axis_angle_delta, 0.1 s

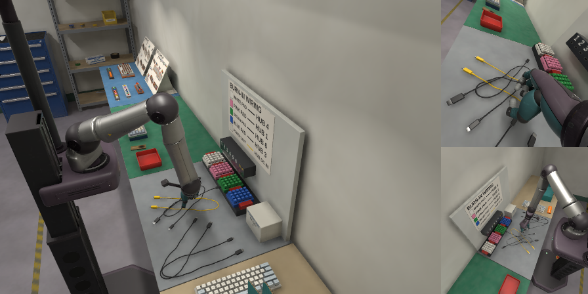R 389 -39 875, -18 10 -98, 43 90 1, 11, tips 18 29 106, 18 65 108, 6 43 74, -10 40 66, -22 39 60. Base. Camera 150 -1076 1838, 31 78 -54, 92 -38 -2

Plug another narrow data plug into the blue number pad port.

position: -1.7 -0.9 -0.5; rotation: -0.01 0.04 1.00 18.0; gripper: 1.1; thumb: 0.0 -0.1 0.0; index: 0.0 0.0 0.0; middle: 0.0 0.0 -0.1; ring: 0.0 0.0 0.0; little: 0.1 0.0 -0.1
